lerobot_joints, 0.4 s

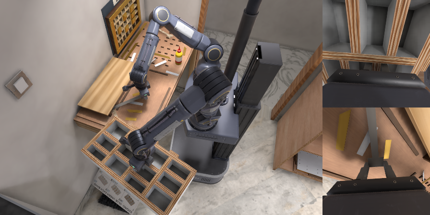R joints -14 61 33 94 -59 73 44, 412 20 868, 1 -24 -97, 57 -80 20, 43. L joints 24 4 -19 109 -17 54 -60, 296 471 974, 0 0 -100, -43 -90 0, 18. Torso joints 515. Base. Camera 151 770 1879, 12 -55 -83, -98 -19 -2
{"right_j1.pos": -14.2, "right_j2.pos": 61.0, "right_j3.pos": 33.1, "right_j4.pos": 94.1, "right_j5.pos": -58.9, "right_j6.pos": 72.8, "right_j7.pos": 43.7, "right_grip.pos": 39, "left_j1.pos": 23.9, "left_j2.pos": 4.1, "left_j3.pos": -18.5, "left_j4.pos": 108.8, "left_j5.pos": -16.5, "left_j6.pos": 54.5, "left_j7.pos": -59.9, "left_grip.pos": 16, "t1.pos": 515.3, "forward.pos": 0.0, "left.pos": 0.0, "turn_left.pos": 0.0}

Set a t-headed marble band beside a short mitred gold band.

{"right_j1.pos": -18.8, "right_j2.pos": 62.8, "right_j3.pos": 33.4, "right_j4.pos": 94.1, "right_j5.pos": -57.3, "right_j6.pos": 73.5, "right_j7.pos": 48.0, "right_grip.pos": 30, "left_j1.pos": 23.8, "left_j2.pos": 3.1, "left_j3.pos": -18.4, "left_j4.pos": 108.9, "left_j5.pos": -16.2, "left_j6.pos": 54.6, "left_j7.pos": -60.2, "left_grip.pos": 0, "t1.pos": 515.9, "forward.pos": -0.1, "left.pos": 0.0, "turn_left.pos": 0.0}
